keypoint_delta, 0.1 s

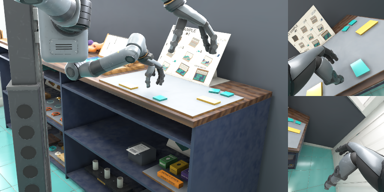R 146 195 1013, 0 100 -1, 99 0 17, 96, tips 17 -13 122, 29 106 123, 6 107 125, -18 107 121. L 58 458 1515, 0 100 0, -72 0 -69, 54, tips 17 -11 124, 27 -82 125, 6 -82 125, -13 -41 66. Base. Camera 528, 1 33 95, 100 -3 0

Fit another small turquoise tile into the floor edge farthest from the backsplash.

R500500500t500500500 L522505458494500498506500498t500500500i500501500m500501500r500500500 B500500500
